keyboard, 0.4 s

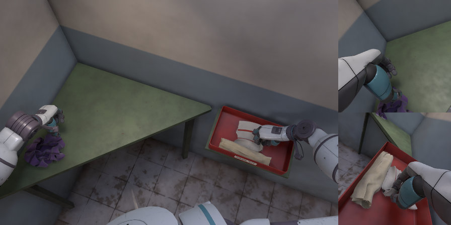R 422 1261 446, -1 100 1, -89 -2 46, 1, tips 22 51 150, 29 72 153, 6 72 152. L -476 1143 476, 4 99 -10, 5 -10 -99, 46, tips 21 -25 153, 30 -91 154, 6 -91 154. Base. Camera 1286, 0 90 43, 100 0 0

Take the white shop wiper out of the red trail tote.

R> d5 s1 x1 thumb 0 2 0 index 0 -2 -1
